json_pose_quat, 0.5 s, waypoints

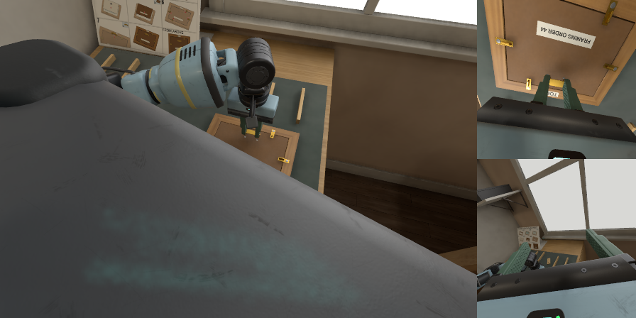R 438 -133 519, 71 69 -11, 69 -72 -7, 110. L 441 213 62, 0 -1 -100, -25 97 -1, 26. Base. Head 32 59. Camera 97 36 556, 43 27 -86, 53 -85 0
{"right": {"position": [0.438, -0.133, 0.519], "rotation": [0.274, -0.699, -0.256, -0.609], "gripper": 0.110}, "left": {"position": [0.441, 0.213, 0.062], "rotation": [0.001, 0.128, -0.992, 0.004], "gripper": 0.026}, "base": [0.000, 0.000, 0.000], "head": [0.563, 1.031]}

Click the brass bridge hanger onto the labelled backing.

{"right": {"position": [0.437, -0.133, 0.519], "rotation": [0.275, -0.700, -0.255, -0.608]}, "left": {"position": [0.441, 0.213, 0.058], "rotation": [0.001, 0.127, -0.992, 0.004], "gripper": 0.000}, "head": [0.562, 1.029]}
